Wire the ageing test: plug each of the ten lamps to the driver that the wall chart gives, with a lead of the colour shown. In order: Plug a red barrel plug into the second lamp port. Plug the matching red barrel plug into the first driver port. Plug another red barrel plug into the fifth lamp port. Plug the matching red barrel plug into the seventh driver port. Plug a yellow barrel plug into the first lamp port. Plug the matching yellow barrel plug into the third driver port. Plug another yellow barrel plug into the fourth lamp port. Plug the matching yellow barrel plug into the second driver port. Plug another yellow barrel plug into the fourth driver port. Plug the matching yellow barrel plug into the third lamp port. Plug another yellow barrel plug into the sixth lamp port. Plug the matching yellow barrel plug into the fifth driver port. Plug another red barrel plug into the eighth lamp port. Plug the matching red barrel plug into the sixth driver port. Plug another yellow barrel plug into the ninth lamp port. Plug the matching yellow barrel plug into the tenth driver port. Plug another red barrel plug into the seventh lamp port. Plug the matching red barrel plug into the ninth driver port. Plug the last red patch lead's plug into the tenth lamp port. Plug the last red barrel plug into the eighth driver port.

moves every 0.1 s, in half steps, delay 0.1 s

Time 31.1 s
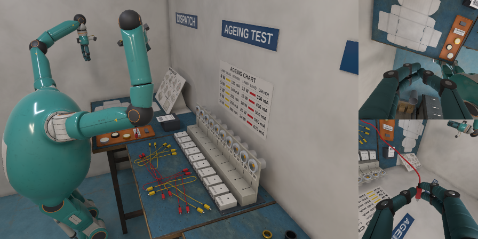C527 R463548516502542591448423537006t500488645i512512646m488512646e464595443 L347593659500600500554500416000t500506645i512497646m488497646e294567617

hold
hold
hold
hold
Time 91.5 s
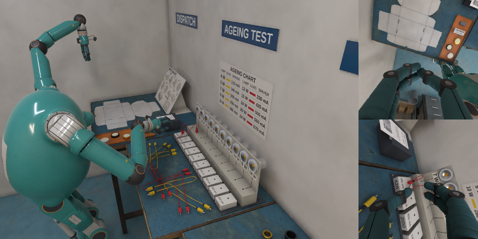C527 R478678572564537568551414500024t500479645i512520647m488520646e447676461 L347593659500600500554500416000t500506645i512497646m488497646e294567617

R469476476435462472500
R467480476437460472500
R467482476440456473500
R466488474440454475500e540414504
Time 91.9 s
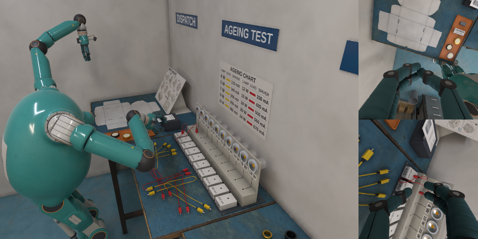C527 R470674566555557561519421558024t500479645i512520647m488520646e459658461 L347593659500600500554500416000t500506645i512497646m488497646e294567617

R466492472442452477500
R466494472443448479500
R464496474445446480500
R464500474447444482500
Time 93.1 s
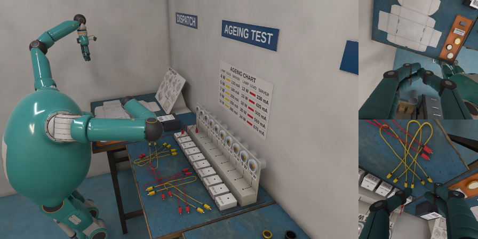C527 R448677547522593528408510538024t500479645i512520647m488520646e470623464 L347593659500600500554500416000t500506645i512497646m488497646e294568617

R473528479469426500500
R474530481470426504500
R478534484475426507500
R481538487477428509500
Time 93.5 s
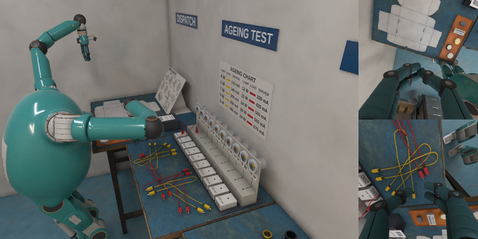C527 R442683542510598516401512489024t500479645i512520647m488520646e470622466 L347593659500600500554500416000t500506645i512497646m488497646e294568617

R485540489483440507500
R490538492489454506500
R493530493493472504500
R497520496496488503500
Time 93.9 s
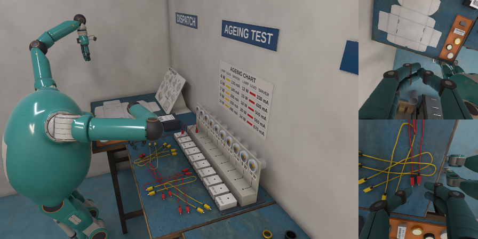C527 R439692539498600505417501444024t500479645i512520647m488520646e469625468 L347593659500600500554500416000t500506645i512497646m488497646e294568617

R500510498498496500500
R500504500
hold
hold
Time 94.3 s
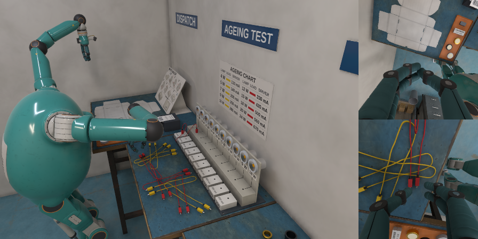C527 R438694539498600503419500441024t500479645i512520647m488520646e469626469 L347593659500600500554500416000t500506645i512497646m488497646e294568617

R500500500
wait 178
R500506490495504505500t500494500i500506500m500506500
R500512480490508512500t500490500i500511500m500511500
R500520471485510517500e500504488
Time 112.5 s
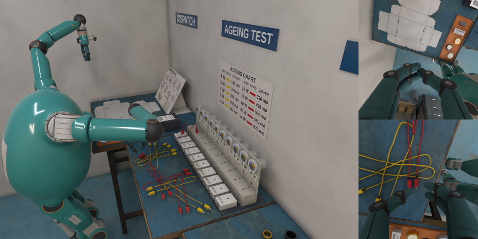C527 R438695538495600501418496443029t500476645i512522647m488522646e469627469 L347593659500600500554500416000t500506645i512497646m488497646e294568617

R500522467481512518500m500506500
R500524471485512515500
R500524480488508511500
R500524490
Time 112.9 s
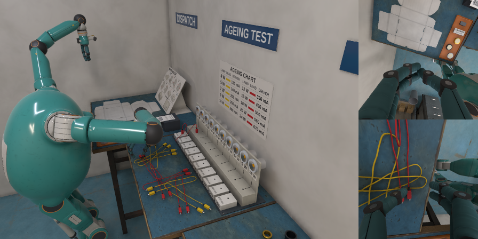C527 R438699531483598491415481451044t500469645i512530647m488530646e469628466 L347593659500600500554500416000t500506645i512497646m488497646e294567617

R499524496498502502500
R498520500
R498514502
R493508504
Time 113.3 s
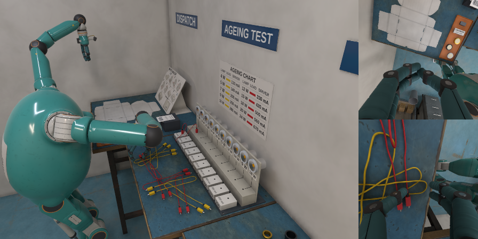C527 R438704530481598489415478452045t500469645i512531647m488530646e468631466 L347593659500600500554500416000t500506645i512497646m488497646e294567617

R487504507
R483500507
R482500510
R480500510
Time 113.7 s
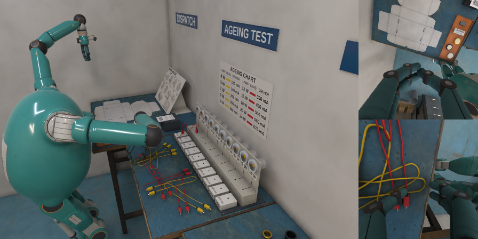C527 R435705532481598489415478452045t500469645i512531647m488530646e468633468 L347593659500600500554500416000t500506645i512497646m488497646e294567617

R480498510
R485488507
R493480504
R499478504504498497500
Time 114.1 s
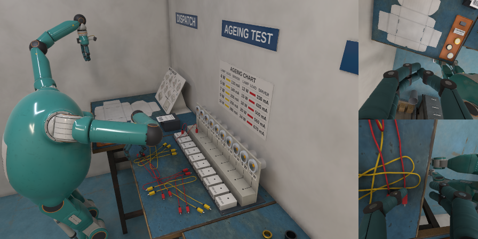C527 R431703534481598489415478452045t500469645i512531647m488530646e468633471 L347593659500600500554500416000t500506645i512497646m488497646e294567617

R507478507507496495500
R517480513509494492500
R526482519510492490500
R533484524510492490500
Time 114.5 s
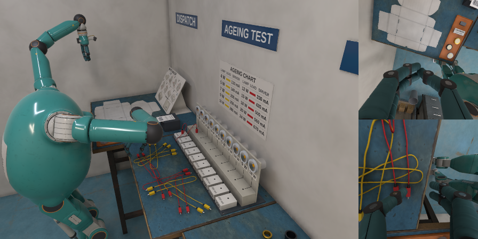C527 R433699535485599493415483449045t500469645i512531647m488530646e468630470 L347593659500600500554500416000t500506645i512497646m488497646e294567617

R536488526510492490500
R533494524510492488500
R529498521510492488500
R519502513509494492500
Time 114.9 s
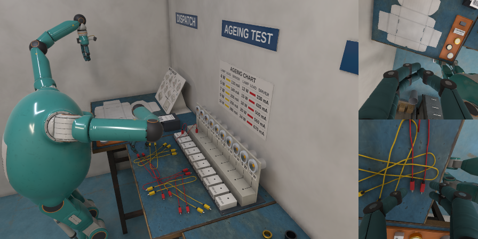C527 R441697541495600500418496443045t500469645i512531647m488530646e469628471 L347593659500600500554500416000t500506645i512497646m488497646e294567617

R509504506
R502502502502500498500
hold
hold
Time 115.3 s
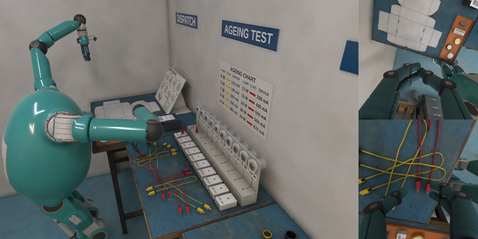C527 R443697542498600503419500441045t500469645i512531647m488530646e469628470 L347593659500600500554500416000t500506645i512497646m488497646e294567617

hold
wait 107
R489506498500502500500t500504500i500495500m500495500
R476514494500506500500
R465520491500508500500t500504500i500495500
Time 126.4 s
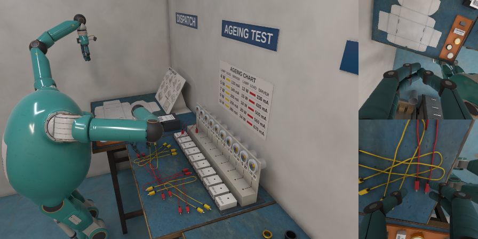C527 R441698542498600503419500442041t500471645i512529647m488528646e469628471 L347593659500600500554500416000t500506645i512497646m488497646e294567617

R461522489498508502500t500504500i500495500m500496500e497510507
R467522490498508502500t500502500i500498500m500499500
R478520492500506500500t500506499i500495499m500495499
R489520496t500501500i500498500m500499500
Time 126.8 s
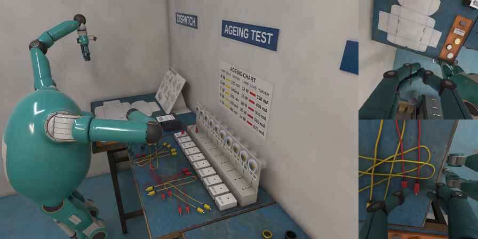C527 R434702540497600503415499447033t500475645i512524647m488524646e468631472 L347593659500600500554500416000t500506645i512497646m488497646e294567617

R496516501t500506499i500495499m500495499
R504512501t500499501i500501501m500500501
R509508502
R507508503
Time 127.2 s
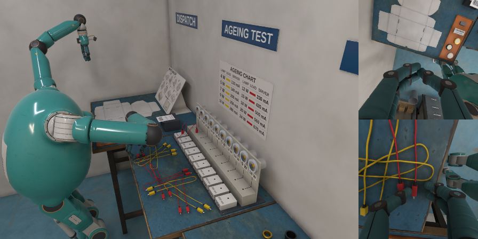C527 R434706540497600503415499447027t500478645i512521647m488522646e468633472 L347593659500600500554500416000t500506645i512497646m488497646e294567617

R500512500i500501500m500501500
R496512499
R496510499
hold
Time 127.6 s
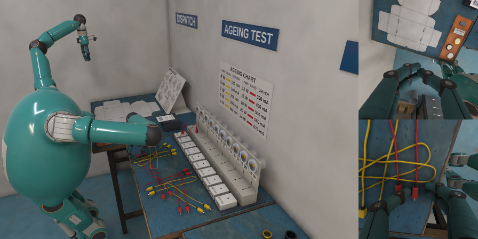C527 R434707540497600503415499447029t500476646i512522646m488523647e467634472 L347593659500600500554500416000t500506645i512497646m488497646e294567617

Ri500502501
hold
hold
Ri500503501
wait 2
R502508500t500501500i500502501m500498500
R504506501t500510500i500492501m500490500
R507506503t500512500i500490501m500488500
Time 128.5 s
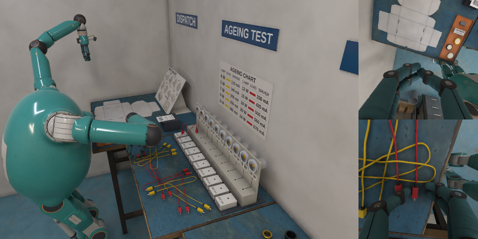C527 R434707540498600503415500447029t500476645i512522646m488523647e467634472 L347593659500600500554500416000t500506645i512497646m488497646e294567617

R509506502i500489500m500489500
Ri500492500m500494500
Ri500493500m500499500
R506508501t500499500i500494500
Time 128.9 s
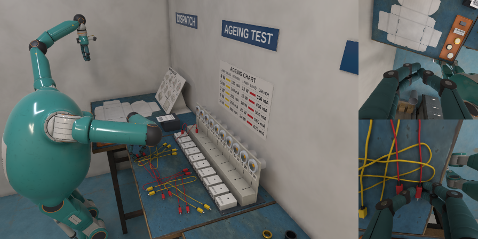C527 R435707540497600502415499447010t500487646i512517647m488512647e467634472 L347593659500600500554500416000t500506645i512497646m488497646e294567617

hold
Rt500503499i500497499m500496499
Rt500508497i500494497m500493497
R506504501t500512495i500490496m500490496
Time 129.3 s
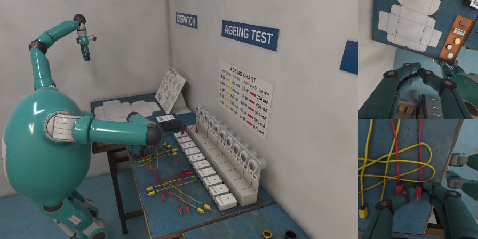C527 R435707541497600502415498447011t500486646i512516647m488512647e467634472 L347593659500600500554500416000t500506645i512497646m488497646e294567617

R504498499t500512495m500490496
R502490500
R500480500
R500474500
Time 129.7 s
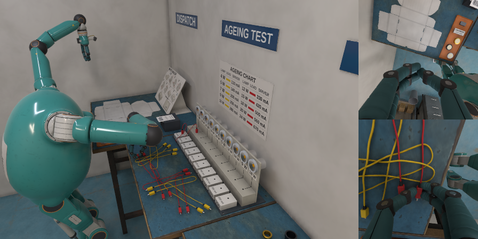C527 R435706541497600503415499447006t500489645i512514646m488511647e468634472 L347593659500600500554500416000t500506645i512497646m488497646e294567617

R500474500
R498484500
hold
hold
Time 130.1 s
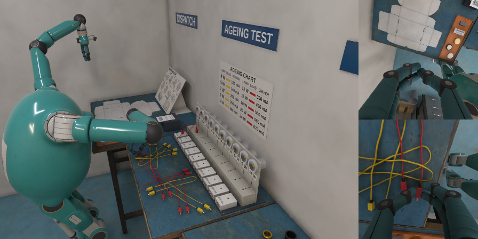C527 R435702541497600503415499447006t500489645i512514646m488511647e468631472 L347593659500600500554500416000t500506645i512497646m488497646e294567617

hold
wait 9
R500492500
R500480500504498501500
R503456504511492504500
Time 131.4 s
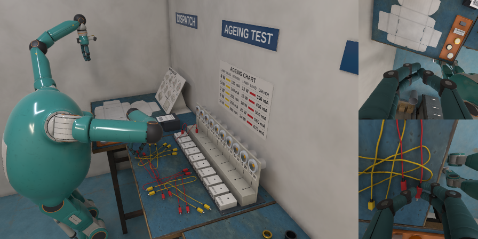C527 R435701541497600503415499447006t500489645i512514646m488511647e468631472 L347593659500600500554500416000t500506645i512497646m488497646e294567617

R504436509517488505500
R507416517524486506500
R509402525528484507500
R508394531532482508500
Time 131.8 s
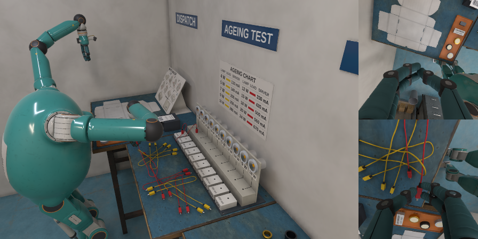C527 R436685544493598517420505440006t500489645i512514646m488511647e469625466 L347593659500600500554500416000t500506645i512497646m488497646e294567617

R509394533534480507500
R508394531534480506500
R508392529533482504500e498466472
R505390526533484504500
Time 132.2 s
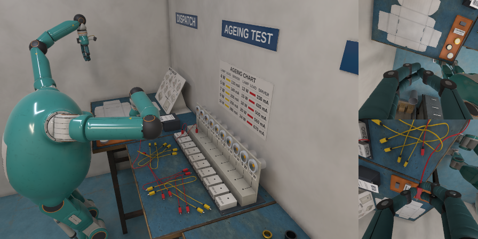C527 R438662552484590539429517432006t500489645i512514646m488511647e469617458 L347593659500600500554500416000t500506645i512497646m488497646e294567617

R502390520535484501500
R501388514535484501500
R500390510535484501500
R502390508536484499500e493484473
